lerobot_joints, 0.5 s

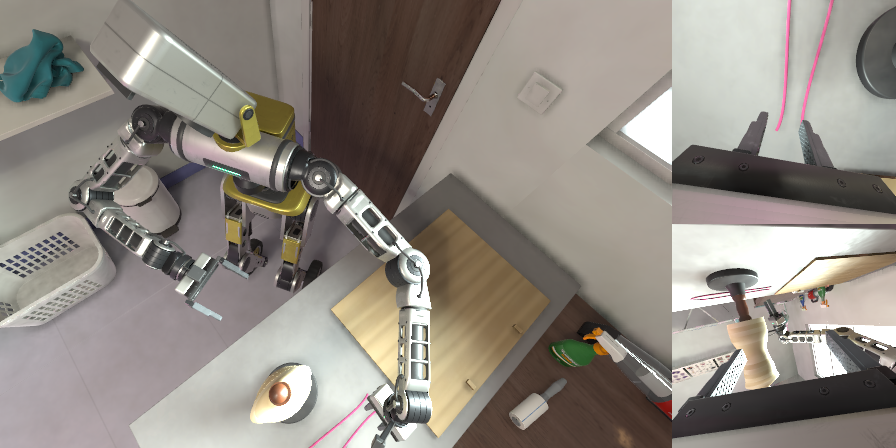R joints 46 38 -73 119 -101 19 -25, 349 87 979, 12 97 -21, -99 12 0, 110. L joints 55 65 -54 55 -92 75 -51, 490 538 868, 21 -15 -97, -58 -82 0, 44. Torso joints 420. Base. Camera 489 351 1827, -45 -8 -89, -32 94 8
{"right_j1.pos": 46.0, "right_j2.pos": 37.5, "right_j3.pos": -73.2, "right_j4.pos": 119.3, "right_j5.pos": -100.6, "right_j6.pos": 19.2, "right_j7.pos": -25.4, "right_grip.pos": 100, "left_j1.pos": 54.6, "left_j2.pos": 64.6, "left_j3.pos": -53.9, "left_j4.pos": 55.2, "left_j5.pos": -92.3, "left_j6.pos": 75.0, "left_j7.pos": -50.6, "left_grip.pos": 40, "t1.pos": 420.0, "forward.pos": 0.0, "left.pos": 0.0, "turn_left.pos": 0.0}

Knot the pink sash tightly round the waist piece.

{"right_j1.pos": 46.0, "right_j2.pos": 37.5, "right_j3.pos": -73.2, "right_j4.pos": 119.3, "right_j5.pos": -100.6, "right_j6.pos": 19.2, "right_j7.pos": -25.4, "right_grip.pos": 100, "left_j1.pos": 51.3, "left_j2.pos": 59.7, "left_j3.pos": -54.5, "left_j4.pos": 48.1, "left_j5.pos": -92.0, "left_j6.pos": 69.5, "left_j7.pos": -54.7, "left_grip.pos": 27, "t1.pos": 420.1, "forward.pos": 0.0, "left.pos": 0.0, "turn_left.pos": 0.0}
